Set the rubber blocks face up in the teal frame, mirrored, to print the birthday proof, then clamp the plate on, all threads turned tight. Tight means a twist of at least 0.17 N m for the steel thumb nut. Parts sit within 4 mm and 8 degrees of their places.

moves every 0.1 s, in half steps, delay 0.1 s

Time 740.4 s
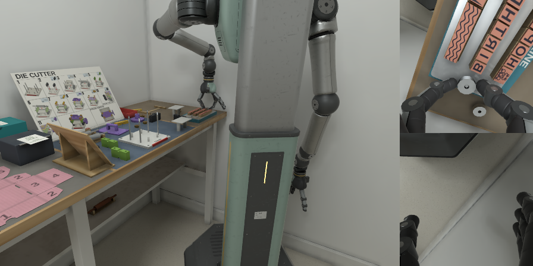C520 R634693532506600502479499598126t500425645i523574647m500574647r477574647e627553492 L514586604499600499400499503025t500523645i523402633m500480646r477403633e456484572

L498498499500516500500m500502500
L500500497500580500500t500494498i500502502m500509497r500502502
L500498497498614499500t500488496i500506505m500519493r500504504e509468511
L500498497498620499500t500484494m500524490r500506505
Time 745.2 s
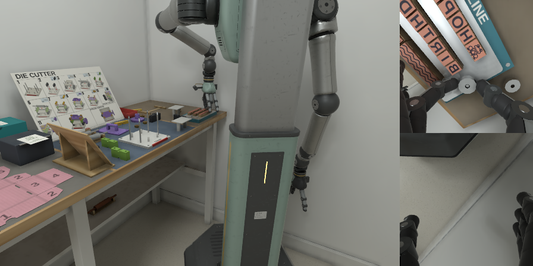C520 R634693532506600502479499598126t500425645i523574647m500574647r477574647e627553493 L514586604499600499456500590022t500522644i523414642m500482646r477413641e459476574

L500498497502382501500
L498500499502380501500m500499500
L500500500502382501500i500487490r500492494e496528492
L500498500502412501500t500499500i500484488m500502500r500485488
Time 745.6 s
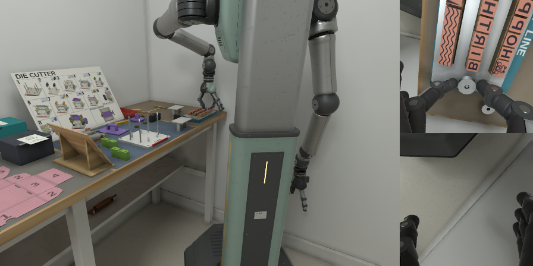C520 R634693532506600502479499598126t500425645i523574647m500574647r477574647e627553492 L514586604499600499403500525024t500523644i523414641m500481646r477413641e457483572

L500498500502452501500t500496499i500489492m500508498r500487490
L500500497500516500500t500499500i500492494m500501500r500488490
L500498497498580499500t500499500i500497498m500503499r500493494e502476507
L498498496498614499500t500494498i500502502m500510496r500498498
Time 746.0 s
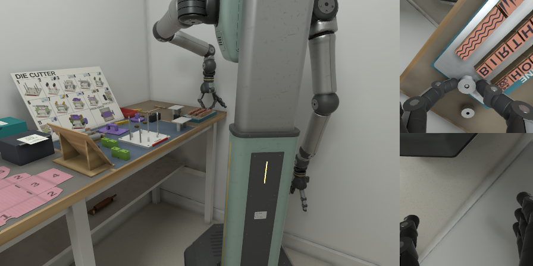C520 R634693532506600502479499598126t500425645i523574647m500574647r477574647e627552493 L514586604499600499400499491021t500522644i523400631m500482646r477402633e456486571

L500498497500620500500t500488496i500505505m500519492r500502502
L500498497500618500500t500486495i500507506m500522491r500506505
L500498497498618499500t500489496m500517493r500505504e511472508
L498498499498590499500t500496499i500499500m500507498r500501501
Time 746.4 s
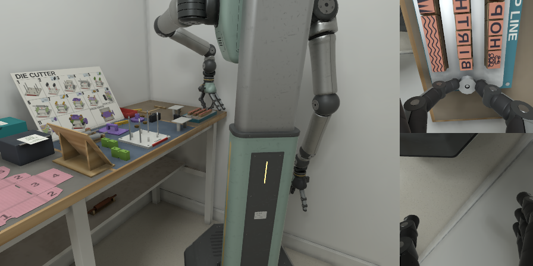C520 R634693532506600502479499598126t500425645i523574647m500574647r477574647e627553492 L514586604499600500428499570018t500520644i523402633m500484645r477403634e458480573

L498498499498548499500t500499500i500496496m500499500r500497497
L500498497500484500500t500501500m500499500
L501498498502420501500m500499500e494516495
L500498497502388501500t500501500m500499500
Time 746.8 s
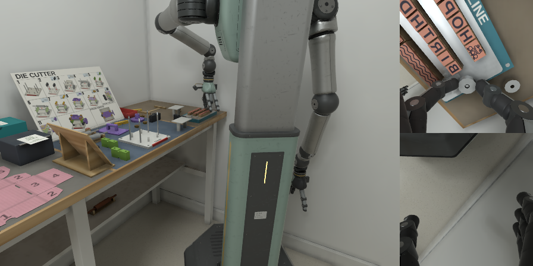C520 R634693532506600502479499598126t500425645i523574647m500574647r477574647e627552493 L514586604499600499456500590021t500521644i523403634m500483646r477405636e459477574

L500498497502382501500t500501500
L498498499502382501500
L498500499502384501500i500493494m500499500r500491493e493522492
L498500499502412501500t500499500m500502500
